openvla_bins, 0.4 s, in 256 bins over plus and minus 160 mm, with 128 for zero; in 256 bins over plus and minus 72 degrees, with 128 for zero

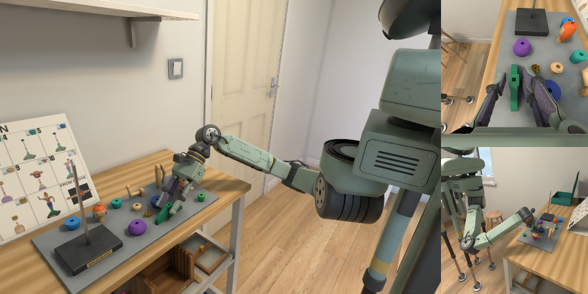R -151 171 748, -45 84 -29, -82 -26 52, 33. Base. Camera 498, 5 -92 -39

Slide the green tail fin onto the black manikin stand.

128 129 128 128 129 128 21 128 128 128
